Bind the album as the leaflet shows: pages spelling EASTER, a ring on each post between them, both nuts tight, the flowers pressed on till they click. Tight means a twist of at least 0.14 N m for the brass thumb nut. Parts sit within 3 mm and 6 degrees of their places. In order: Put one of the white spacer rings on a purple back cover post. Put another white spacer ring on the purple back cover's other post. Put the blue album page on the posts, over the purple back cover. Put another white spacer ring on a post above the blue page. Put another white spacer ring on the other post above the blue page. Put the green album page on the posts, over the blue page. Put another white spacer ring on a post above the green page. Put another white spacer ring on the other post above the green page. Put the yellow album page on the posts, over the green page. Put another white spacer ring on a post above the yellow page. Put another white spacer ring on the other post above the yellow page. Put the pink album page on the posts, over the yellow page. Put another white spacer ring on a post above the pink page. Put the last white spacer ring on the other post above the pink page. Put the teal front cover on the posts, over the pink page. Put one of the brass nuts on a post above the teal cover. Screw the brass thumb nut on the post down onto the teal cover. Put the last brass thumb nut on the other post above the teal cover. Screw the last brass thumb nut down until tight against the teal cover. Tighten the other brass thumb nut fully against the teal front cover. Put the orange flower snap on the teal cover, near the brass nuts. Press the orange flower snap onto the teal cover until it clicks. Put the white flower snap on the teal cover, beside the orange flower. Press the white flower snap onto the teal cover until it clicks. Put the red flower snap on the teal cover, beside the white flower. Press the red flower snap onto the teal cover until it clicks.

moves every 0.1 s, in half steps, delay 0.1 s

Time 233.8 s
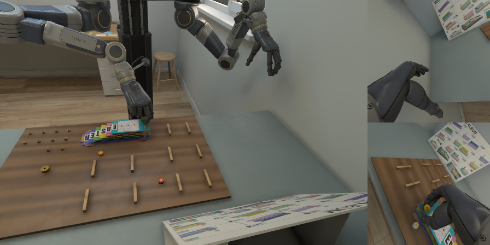C538 R474611392499600500577501436026t515527624i524568626m506567625r490541563l478540556e380536397 L587571435503600497444504583096t515512623i521394624m504394625r487393622l472396602e570585500

R500498500500444498500r500500502e496458511
R498498498500446498500r500500502l500500502e490492508
R500496498500450498500e483526506
R500496500500450498500e482562502
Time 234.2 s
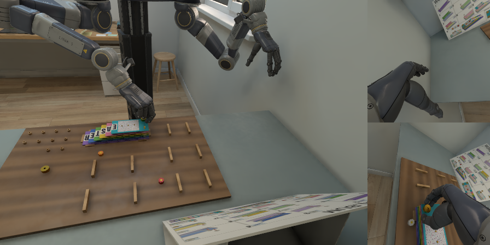C538 R474611392499600500597501474026t515527624i524568626m506567625r490540565l478540558e377529400 L587571435503600497444504583096t515512623i521394624m504394625r487393622l472396602e571586499

R500498502500444500500e480600502
R498500500500432500500l501499501e500620500
R498500502502420500500
R500498502502422500500
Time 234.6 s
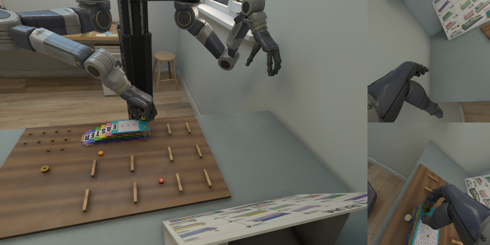C538 R474611392499600499599501517026t515527624i524568626m506567625r490540566l478539559e374548401 L587571435503600497444504583096t515512623i521394624m504394625r487393622l472396602e571586499

R502500502500432500500t500502500i500497500m500498501
R500500500498456500500t500505500i500494500m500496501
R498498500498482500500i500494500m500495500
Rt499504500i500494500m500494500
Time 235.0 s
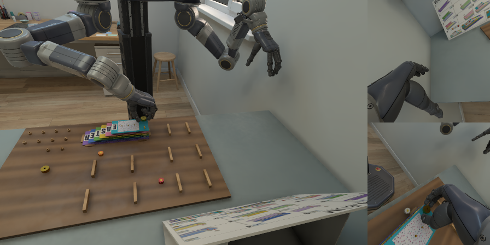C538 R474611392500600500579500561022t516528624i524565626m506566626r490540566l479539560e383555396 L587571435503600497444504583096t515512623i521394624m504394625r487393622l472396602e571586499

R498498500500504500500t499504500i500499499m500499499
R498500500500522500500t500504500e483494508
R498500500500546500500t500504499i499496499m500496499r500500499
R498498502500564500500t501508497i499493499m500493498r500500497l500500498e457478521
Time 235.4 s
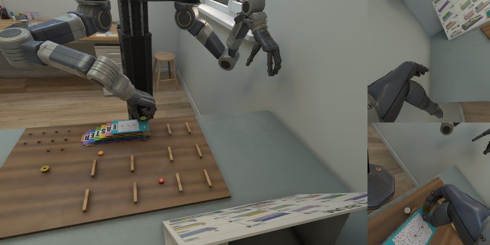C538 R474611392500600500582500557016t515532625i524562625m506564625r490540566l479539560e382555397 L587571435503600497444504583096t515512623i521394624m504394625r487393622l472396602e571586499

R498498502498576500500t502513496i499490498m499490497e459456519
R496500501498576500500r500500497l501500497e468438515
R496500501500568498500t502512496i499493498m499491496r500500497l501501497
R498500500500560498500r500500497e502438500
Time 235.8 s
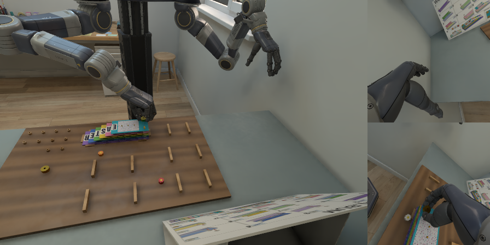C538 R474611392499600500600501507013t515534624i525560626m506562626r490540564l479539558e374546401 L587571435503600497444504583096t515512623i521394624m504394625r487393622l472396602e570585500

R498500502500556500500r500500497l500500498
R498498502500558502500i498492497m500493497r500500497l500500498
R498500502498564500500
R498500502498566500500r500501497l500501498
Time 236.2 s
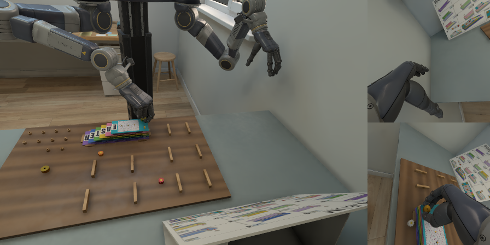C538 R474611392499600501591501458012t515534624i525560626m506562625r490540560l479540554e375540400 L587571435503600497444504583096t515512623i521394624m504394625r487393622l472396602e571586499

R498498502500574500500
R498498500500590500500
R500498500498602500500t503512496r499501499l500501499
R500498500498604500500e616550461
